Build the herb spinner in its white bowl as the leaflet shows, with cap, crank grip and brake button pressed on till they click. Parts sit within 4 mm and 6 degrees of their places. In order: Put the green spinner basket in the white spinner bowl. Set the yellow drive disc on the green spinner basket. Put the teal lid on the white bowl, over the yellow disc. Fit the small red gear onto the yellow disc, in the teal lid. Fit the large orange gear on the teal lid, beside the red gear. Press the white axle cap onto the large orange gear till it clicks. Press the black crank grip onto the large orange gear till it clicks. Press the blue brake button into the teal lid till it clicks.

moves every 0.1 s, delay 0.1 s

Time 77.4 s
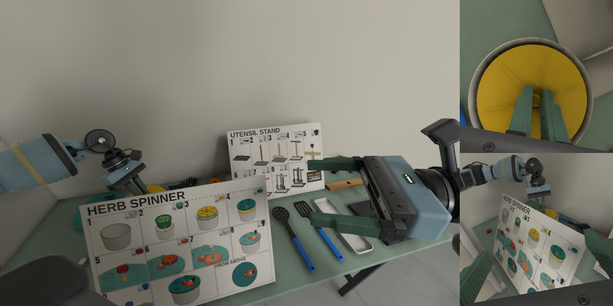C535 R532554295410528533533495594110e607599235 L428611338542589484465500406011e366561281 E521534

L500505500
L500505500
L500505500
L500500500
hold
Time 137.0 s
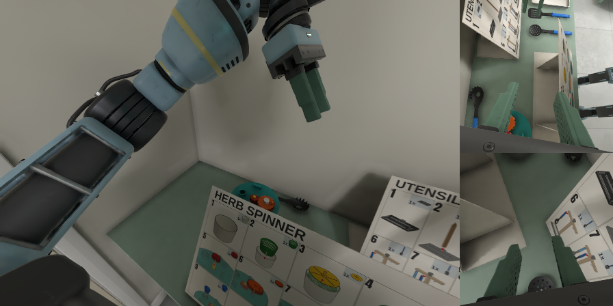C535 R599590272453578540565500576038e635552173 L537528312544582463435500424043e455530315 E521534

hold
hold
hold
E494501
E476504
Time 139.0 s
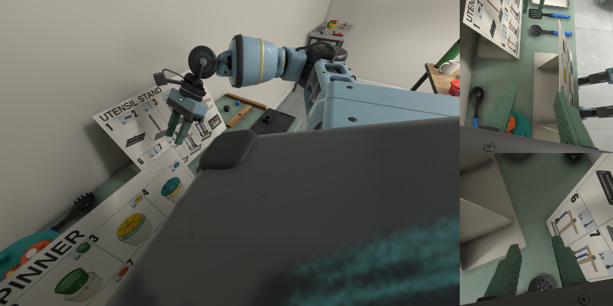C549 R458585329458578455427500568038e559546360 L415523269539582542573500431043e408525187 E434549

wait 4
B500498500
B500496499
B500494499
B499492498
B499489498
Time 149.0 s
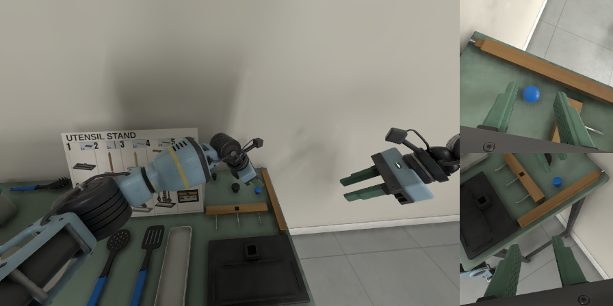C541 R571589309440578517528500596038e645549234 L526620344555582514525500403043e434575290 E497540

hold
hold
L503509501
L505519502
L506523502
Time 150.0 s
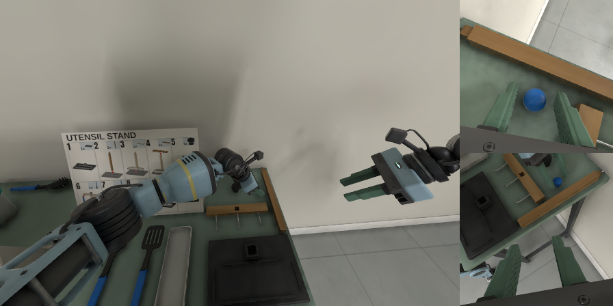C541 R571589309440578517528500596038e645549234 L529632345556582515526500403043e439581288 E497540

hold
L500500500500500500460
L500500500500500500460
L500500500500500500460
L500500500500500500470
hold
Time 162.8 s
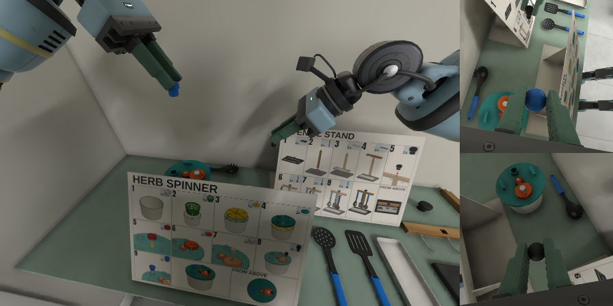C541 R525561328441578522534500594019e621540276 L473527326556582492486500401024e404531285 E497540

hold
hold
hold
hold
R488510503500497500500
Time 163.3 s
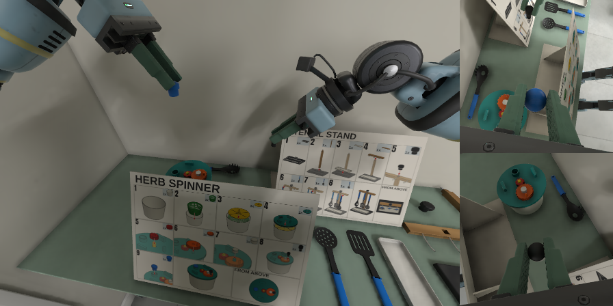C541 R525561328441578522534500594019e621540276 L473527326556582492486500401024e404531285 E497540

R475520507500495500500
R465527510500493500500
R461529511500491500500
R460531510500489500500
R460531510501489500500
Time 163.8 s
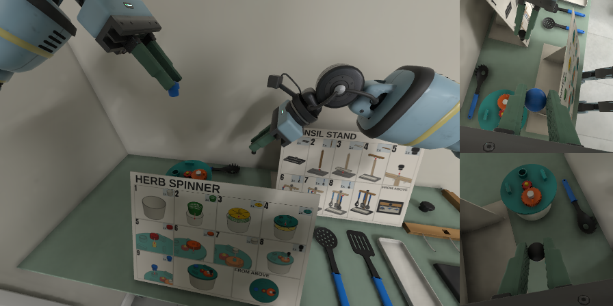C541 R511572332439578514523500597019e610545285 L473527326556582492486500401024e404531285 E497540

R460531510501491500500e465513519
R460531510500492500500e462512518
R460530511500493500500
R462530511501495500500
R469527509501496500500
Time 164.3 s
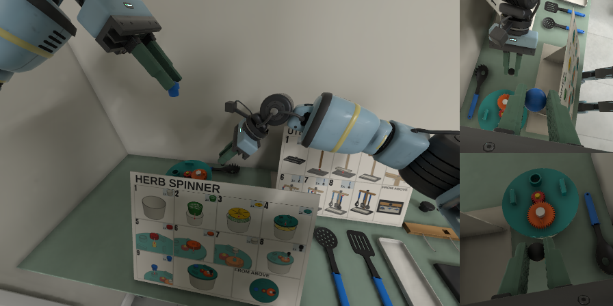C541 R488589337437578503505501600019e590553296 L473527326556582492486500401024e404531285 E497540

R478525506500497500500
R488514503
R497504501
hold
R501500500
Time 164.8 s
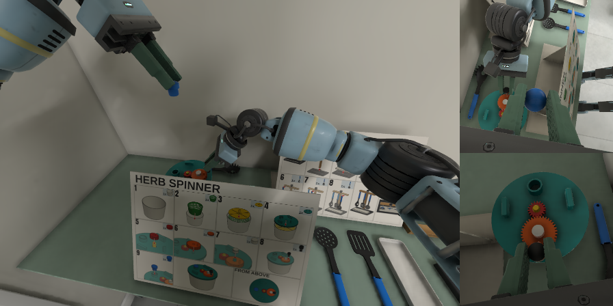C541 R478598340437578500501500600019e579558298 L473527326556582492486500401024e404531285 E497540

R499500500
R495501500
R491501501
R491501501
R492501500
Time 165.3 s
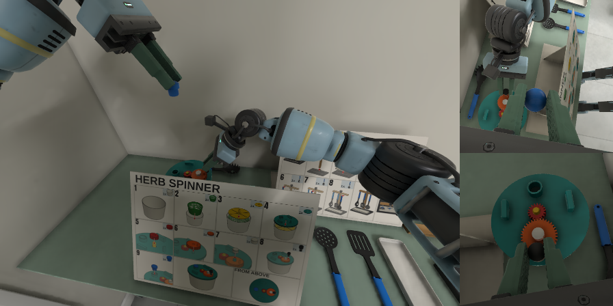C541 R476599340437578500501500600019e577558299 L473527326556582492486500401024e404531285 E497540

R496502500
R498502500
R499503500
R500504500
R500504500
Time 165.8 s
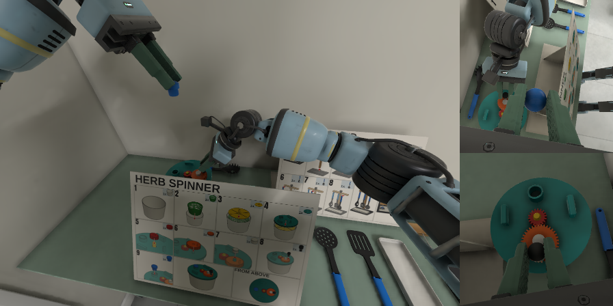C541 R474600340437578500501500600019e575559299 L473527326556582492486500401024e404531285 E497540

R500504500
hold
hold
hold
R500501500
R500504500
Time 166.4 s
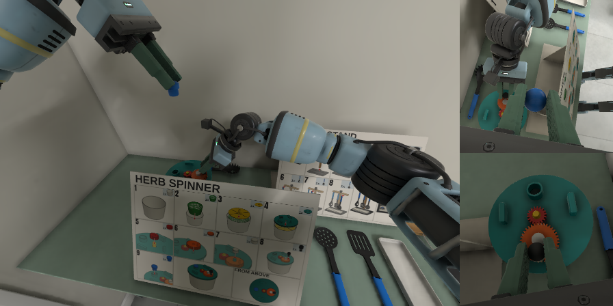C541 R474601340437577500501500600019e575560299 L473527326556582492486500401024e404531285 E497540

R500506500
R500506500
R500505500
R501507500500500499500
R501509500
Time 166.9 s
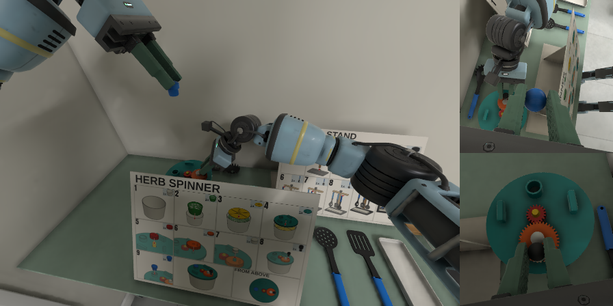C541 R473603340436577501501500600019e575561299 L473527326556582492486500401024e404531285 E497540

R501511500
R501514500
R501516500
R501518500
R501520500
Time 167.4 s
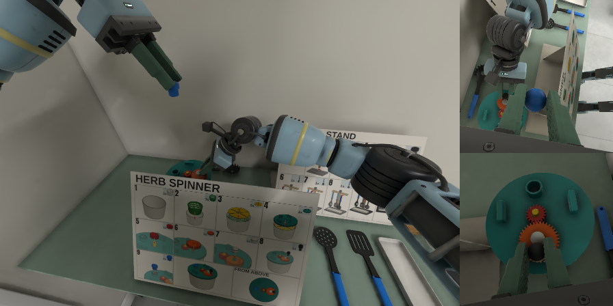C541 R473603341436577501501499600019e575561299 L473527326556582492486500401024e404531285 E497540

R501521500
R500501501499500499500
R500501501499500498500
hold
hold
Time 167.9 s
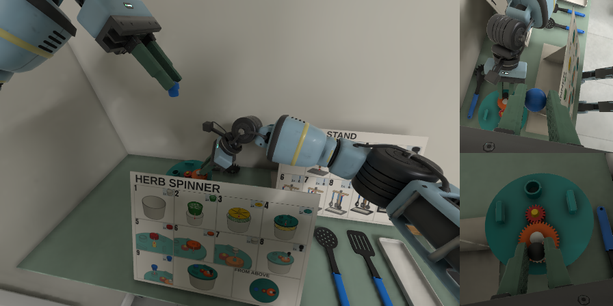C541 R473603340436576501501500600019e575561298 L473527326556582492486500401024e404531284 E497540

hold
hold
L500501501
R501501499499500498513
hold
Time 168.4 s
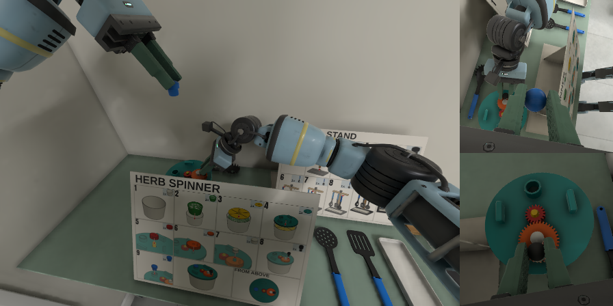C541 R473603340436577501501500600019e575561298 L473527326556582492486500401024e404531285 E497540

hold
hold
hold
hold
R503488499
R509477497500500500504 L499503500
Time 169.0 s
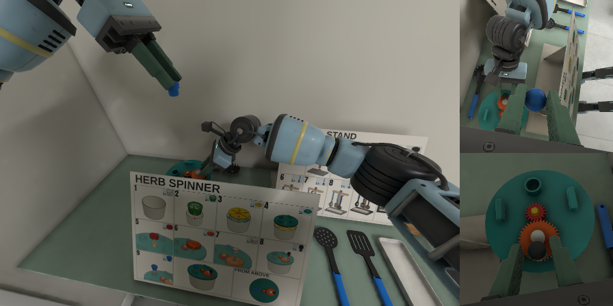C541 R474603340437578500501500600032e575561299 L473527326556582492486500401024e404531285 E497540

R522475493500501500500 L497515502
R536480490500503500504 L494529505
R542481489500503500500 L491539509500499500500
R542481488500503500504 L487543512
R541481488500503500500 L484545513500499500500
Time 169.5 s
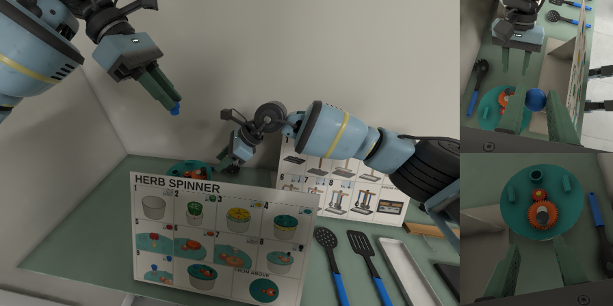C541 R490591335437578503505500600044e590555295 L470541329556582492486500401024e400538284 E497540

R541481489499504499505 L483544514
R542481489499504499500e536488480 L484543514500499500500
R542481488500504500500e535488478 L484544513500498500500
R542481488500504500500 L484545512
R540482488499504500500 L485545511500499500500
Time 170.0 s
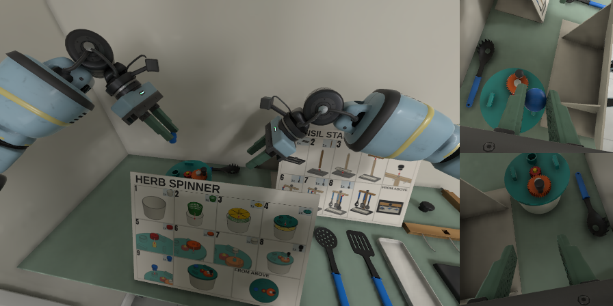C541 R514581330439578509513499599049e611550285 L461566337557582493489500401024e393552281 E497540

R536483490499503500500 L485544511500498500500
R529487492499502499500 L485544511
R516493496 L483544512500499500500
R504498499500500500500 L483543512500499500500
L487539510
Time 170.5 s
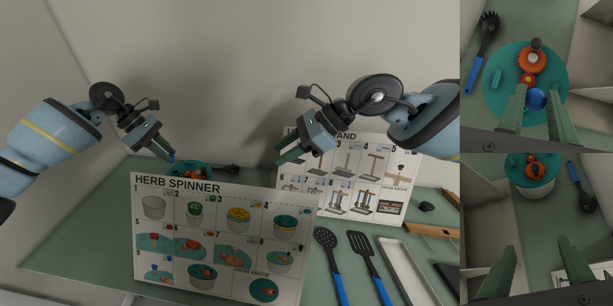C541 R528574326439579511518500598049e623547275 L452590343557582495491500400024e390563278 E497540

L492532507500499500500
L497518503
hold
hold
hold
hold
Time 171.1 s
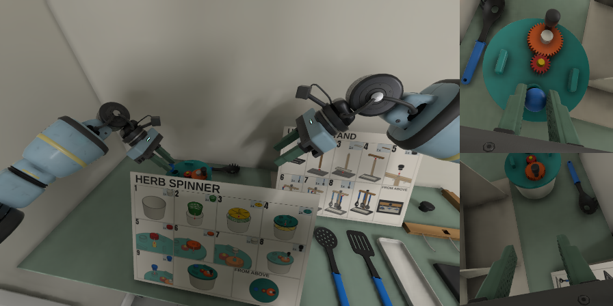C541 R528574326439579511517500598049e623547275 L449601345557582495492500400024e391569277 E497540

L503500500
L506501500
L507502500
L505502500
L503501500
L501501500
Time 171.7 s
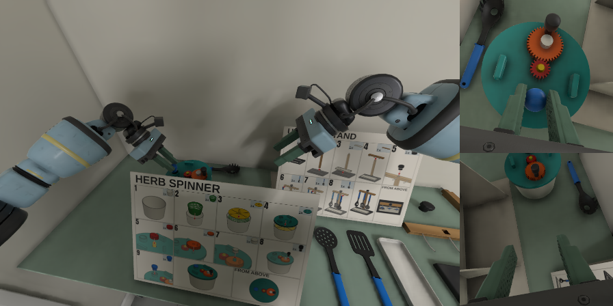C541 R528574326439579511517500598049e623547275 L452602345557582495492500400024e392569277 E497540

L500503500
L500504500
L500505500
L500504500
L500503500
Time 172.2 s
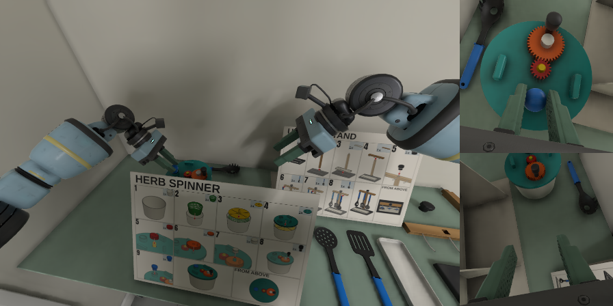C541 R528574326439579511517500598049e623547275 L452603345557582495492500400024e392570277 E497540

hold
hold
hold
L500501500
L500503500
L500505500
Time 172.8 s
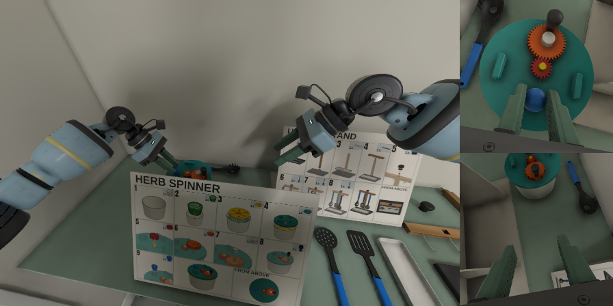C541 R528574326439579511517500598049e623547275 L452604345557582495492500400024e392570277 E497540

L500505500
L500505500
L500505500
L500505500
L500507500
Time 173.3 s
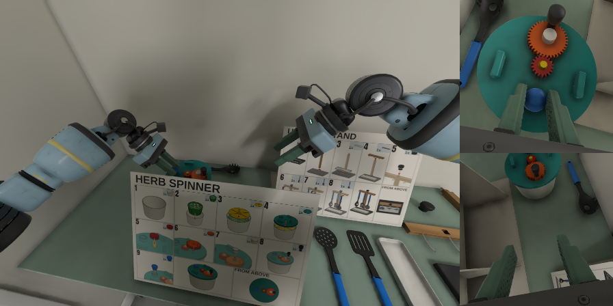C541 R528574326439579511517500598049e623547275 L452606346558582495492500400024e392572277 E497540

L500509500
L500512500
L500514500
L499516500
L499518500
L499520499
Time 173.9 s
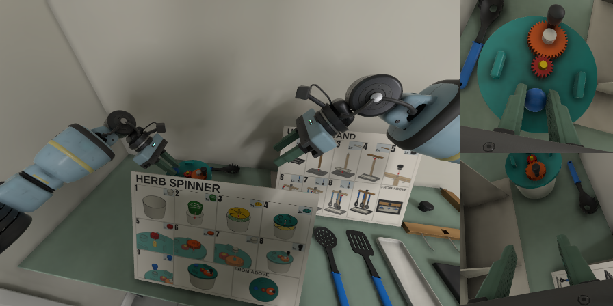C540 R528574326439579511517500598049e623548275 L452606346559581496492501400024e392572278 E497540

L500501502500500500500
L500501501499500501500
hold
hold
hold
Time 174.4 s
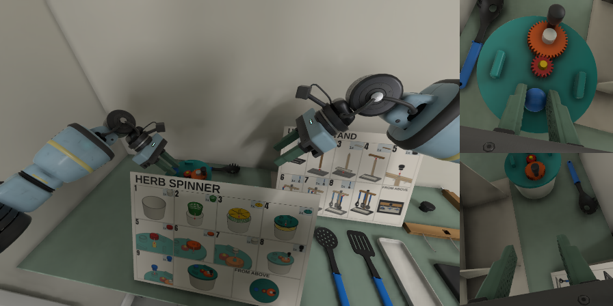C541 R528574326439579511517500598049e623547274 L452606345558581495491500400024e392572277 E497540

hold
L501501500500500501513
R500501500 L501501500500499502500
hold
hold
